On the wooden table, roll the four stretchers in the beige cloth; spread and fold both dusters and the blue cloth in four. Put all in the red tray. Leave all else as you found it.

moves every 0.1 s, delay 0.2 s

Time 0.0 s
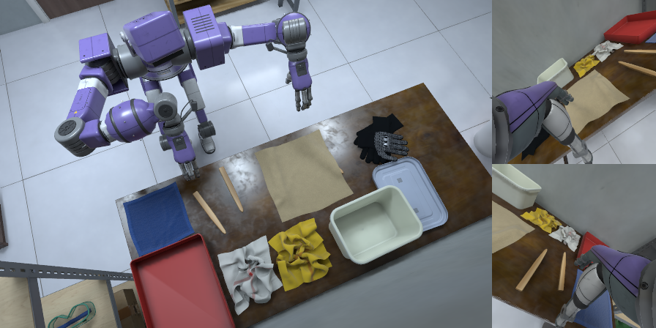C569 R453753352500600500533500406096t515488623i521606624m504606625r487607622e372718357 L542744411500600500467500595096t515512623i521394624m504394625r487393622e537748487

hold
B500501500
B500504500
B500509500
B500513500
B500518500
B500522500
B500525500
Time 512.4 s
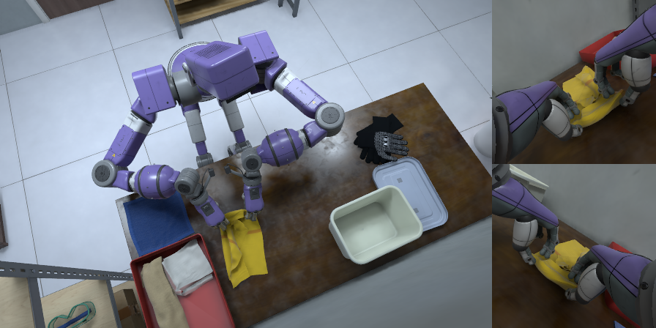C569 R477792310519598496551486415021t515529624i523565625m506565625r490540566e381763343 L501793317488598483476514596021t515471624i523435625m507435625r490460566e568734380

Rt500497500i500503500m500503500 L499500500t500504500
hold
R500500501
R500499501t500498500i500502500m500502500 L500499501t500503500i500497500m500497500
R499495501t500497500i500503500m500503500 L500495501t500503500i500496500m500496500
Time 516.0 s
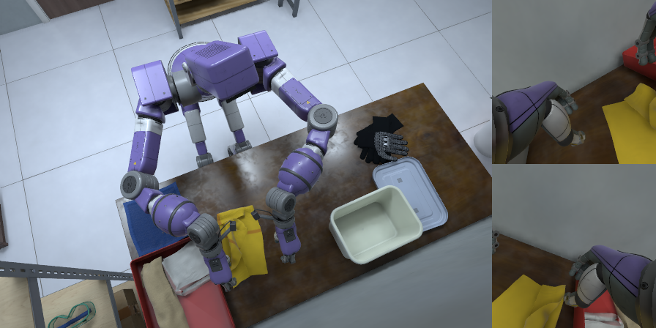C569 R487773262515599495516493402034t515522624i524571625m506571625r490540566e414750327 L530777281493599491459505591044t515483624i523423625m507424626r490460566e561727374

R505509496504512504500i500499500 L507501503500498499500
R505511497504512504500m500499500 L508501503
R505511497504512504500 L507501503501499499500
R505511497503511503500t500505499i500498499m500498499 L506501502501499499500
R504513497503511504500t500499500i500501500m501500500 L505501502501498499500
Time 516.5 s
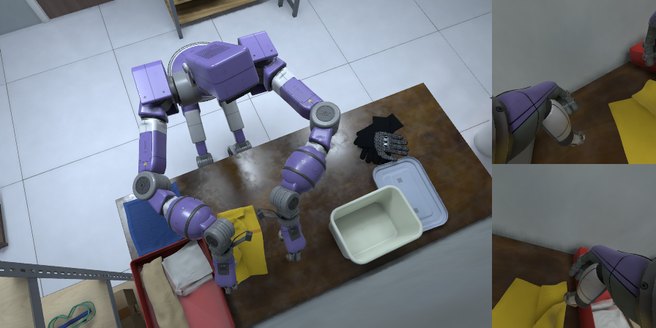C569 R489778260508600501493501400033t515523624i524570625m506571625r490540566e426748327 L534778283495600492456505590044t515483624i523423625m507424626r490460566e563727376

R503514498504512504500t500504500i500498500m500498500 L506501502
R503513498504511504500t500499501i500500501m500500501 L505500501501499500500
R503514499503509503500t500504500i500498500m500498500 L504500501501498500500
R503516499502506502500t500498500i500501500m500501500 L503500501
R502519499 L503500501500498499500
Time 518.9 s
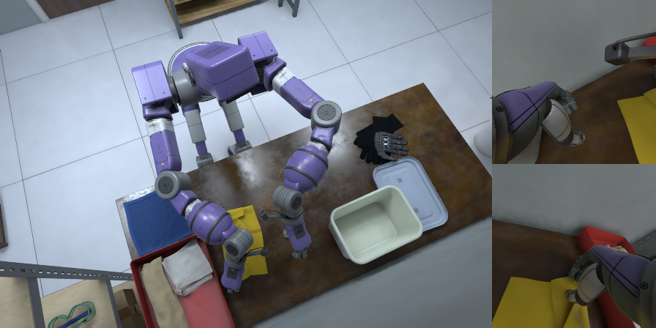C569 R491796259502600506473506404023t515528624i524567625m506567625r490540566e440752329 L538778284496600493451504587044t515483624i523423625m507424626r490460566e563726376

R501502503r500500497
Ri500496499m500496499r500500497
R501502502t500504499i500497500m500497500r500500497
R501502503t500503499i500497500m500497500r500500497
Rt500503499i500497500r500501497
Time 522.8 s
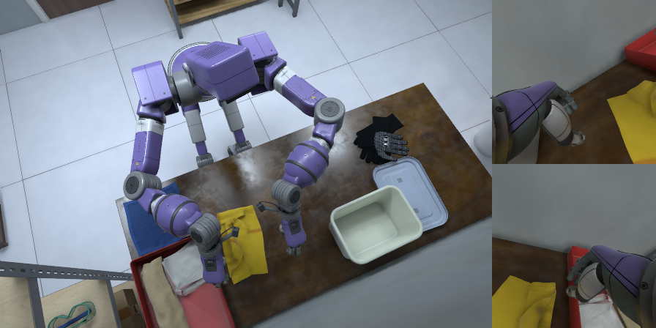C569 R478770263519598499502499400013t515533624i524561625m506561625r490540566e410751328 L532775288495600492465505594044t515483624i523423625m507424626r490460566e567726380

R469482510500492488500t500493500i500507500m500507500e457501513 L477497513499514501500
R468483510500492487500t500498500i500502500m500502500 L475497514498514501500
R470487511501492487500t500494500i500506500m500507500 L475497514498514501500
R472489511500492487500t500499500i500501500m500502500 L475498515499514501500e504497505
R475491511500493488500t500493500i500506500m500506500 L475499515499514501500
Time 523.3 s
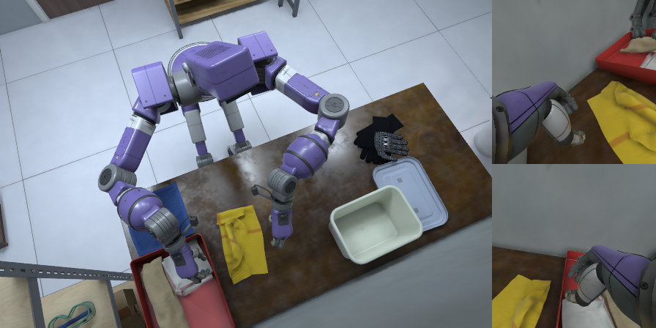C569 R463760268541591503516496401025t515527624i524567625m506567625r490540566e389753335 L520773295492599491490508599044t515483624i523423625m507424626r490460566e570726383

R477493510500495489500t500498500i500501500m500501500 L476500515499514500500
R480495510500496490500t500493500i500506500m500506500 L476501516500515500500
R482497510499497490500t500499500i500501500m500501500 L476500516500515500500
R483497510499497490500t500494500i500507500m500506500 L475500516499515499500
R484498510500497490500t501499500i500501500m500501500 L474500517499515499500
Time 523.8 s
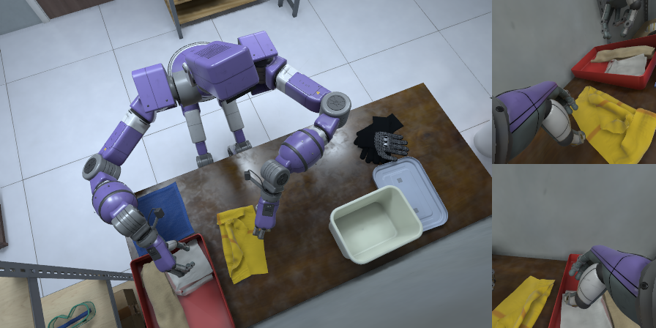C569 R452756274557582507524491403038t514520624i524573625m506573625r490540566e375755345 L507773303489599492516510598044t515483624i523423625m507424626r490460566e571726384

R488499508500497492500t501494500i500506500m500506500 L478500515500513500500
R492500506500498494500t500493500i500506500m500506500 L484500511500509500500
R496500503500499496500m500506500 L491500506500505500500
R498500502
hold
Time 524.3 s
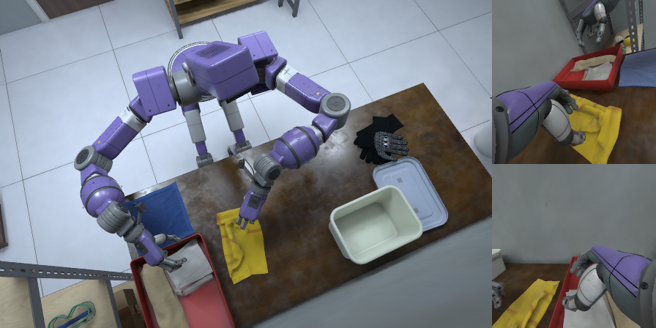C569 R447755278567573508526487404053t515513624i524581625m506581625r490540566e368756351 L497773310489599493534510593044t515483624i523423625m507424626r490460566e570726383

R500500500 L500500500
hold
L496501501501498500500e497494498
L491502502501495499500e493493494
L485503503501492498500
L481506503502489497500
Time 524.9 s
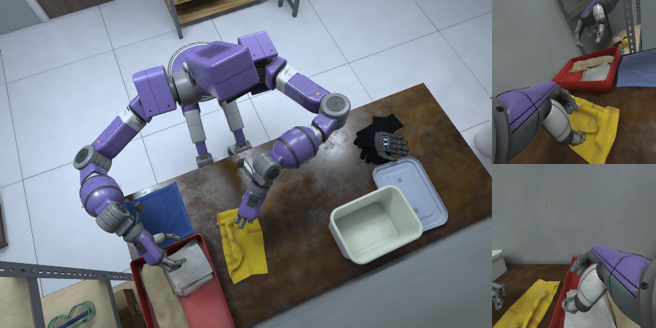C569 R447755278568573509526487404055t515512624i524582625m506582625r490540566e367756352 L496773310489599494533510594044t515483624i523423625m507424626r490460566e569725382

L479506503502487497500
L479509504501486497500
L480511504501486497500
L482512503502487497500
L483513503502487497500
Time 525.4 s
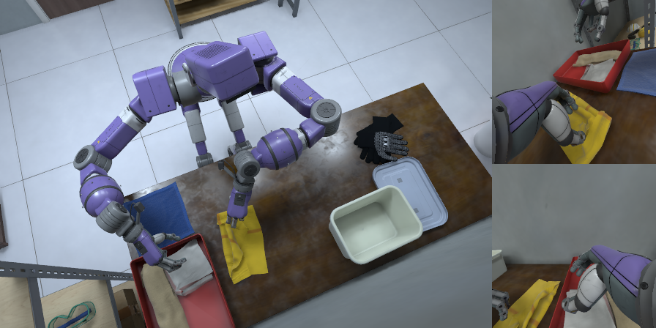C569 R447755278567573509526487404055t515512624i524582625m506582625r490540566e367756352 L487776312495600494513506599044t515483624i523423625m507424626r490460566e558724373

L483514504502487497500e472499484
L484517504501487498500e472502485
L485519503500487499500e476508487
L490523502500490500500e482512490
L495524501500494500500e490512494
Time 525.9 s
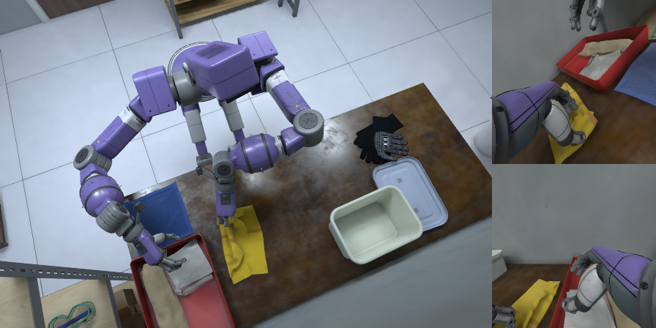C569 R447755278567573509526487404055t515512624i524582625m506582625r490540566e367756352 L478784314500600497489503599044t515483624i523423625m507424626r490460566e545725365

L499521501
L500515500
L500509500
L500504500
hold
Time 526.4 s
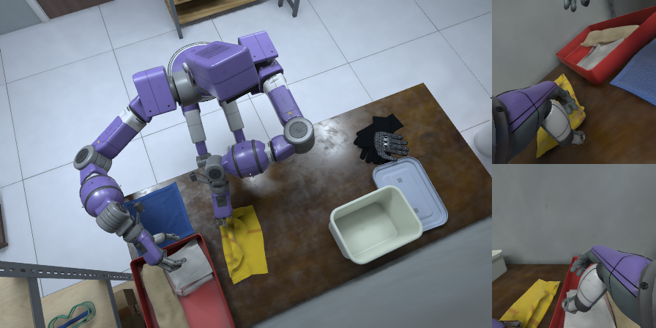C569 R447755278568573509526487404055t515512624i524582625m506582625r490540566e367756352 L476794314501600497481503598044t515483624i523423625m507424626r490460566e542730363

hold
L500501499t500497500i500503500m500502500
L500501498t500496500i500501500
L500501498t500498500i500501500m500502500
L500500498t500496500i500504500m500505500
L501500497m500505500
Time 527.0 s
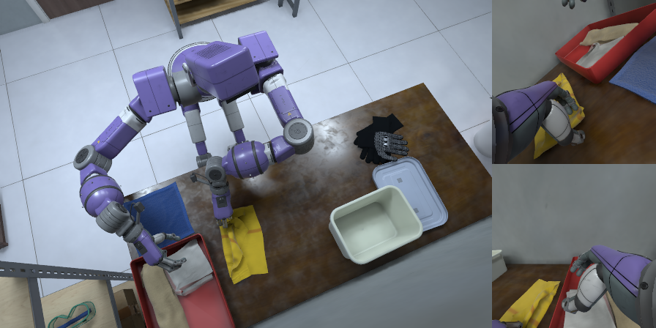C569 R447755278568573509526487404055t515512624i524582625m506582625r490540566e367756352 L476795314501600497481503598040t515480624i523425625m507425625r490460566e542731363

Lt500496500i500504500m500505500
L501501498t500497500i500504500m500505500
L500501498t499497500i500504500m500505500
L500501497t499497500i500504500m500505500
L500500497t500497500i500504500m500506500
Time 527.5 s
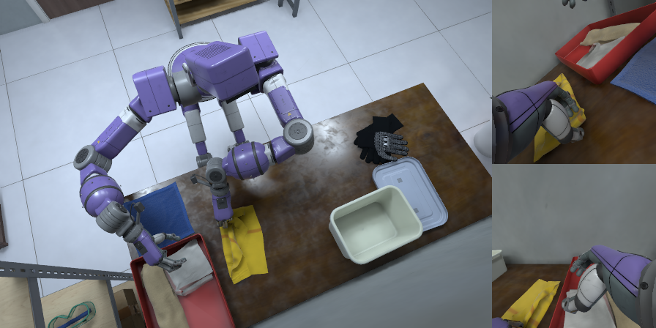C569 R447755278568573509526487404055t515512624i524582625m506582625r490540566e367756352 L476795312501600497481503598029t516476624i523430625m507433625r490460566e542731363

Lt500496500i500504500
L501500498t500494500i500504500m500505500
L501500498t500496500i500504500
L501500497t500496500i500504500
Lt500496500i500504500
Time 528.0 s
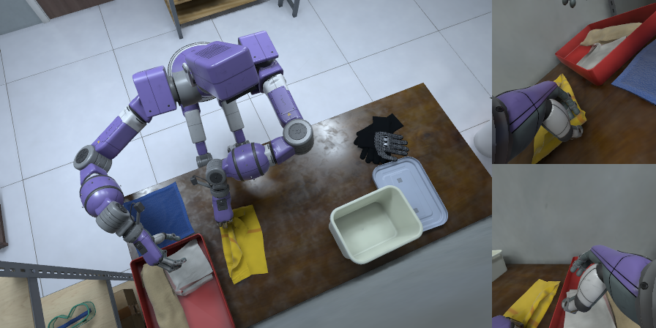C569 R447755278568573509526487404055t515512624i524582625m506582625r490540566e367756352 L477795311501600497481503598016t515470624i523437625m507440626r490460566e541731363

Lt500495500
Lt501495499m499504499
L500501500t501490497i499505499m499507498r500500497
Lt502486495i499507497m499510496
Li499506498r500500497
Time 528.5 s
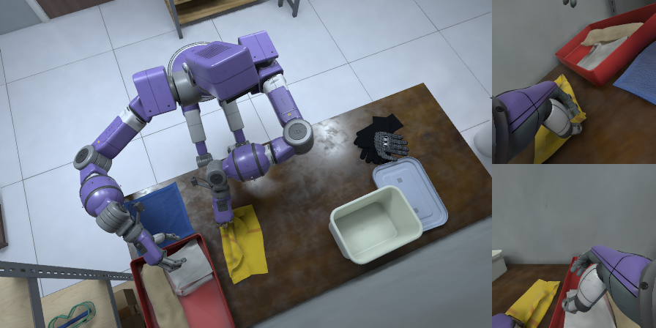C569 R447755278568573509526487404055t515512624i524582625m506582625r490540566e367756352 L477795311501600497481503598010t515466624i524441625m506442625r490460566e541731363

Lm500508497r500500497
hold
Lr500500497
Lr500499497
hold
